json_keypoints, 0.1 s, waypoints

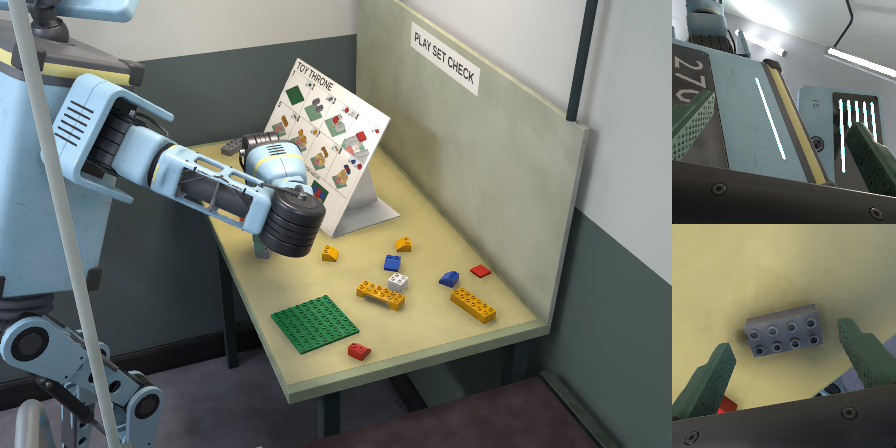R 361 -281 42, -1 0 -100, -88 -48 1, 86. L 233 109 240, -4 -82 57, 63 42 65, 110. Base. Camera -590 -1353 987, 62 57 -54, 67 -74 0
{"right": {"points": [361.5, -280.4, 162.1, 407.0, -255.0, 41.6, 314.1, -306.1, 42.5]}, "left": {"points": [238.0, 207.3, 171.5, 274.0, 135.9, 282.1, 191.9, 81.5, 197.3]}, "base": [0.0, 0.0, 0.000]}

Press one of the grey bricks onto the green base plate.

{"right": {"points": [360.8, -279.8, 142.4, 407.1, -254.8, 22.3, 313.9, -305.2, 22.6]}, "left": {"points": [238.2, 207.1, 171.8, 274.1, 135.8, 282.4, 192.0, 81.3, 197.6]}, "base": [-0.1, 0.2, 0.000]}
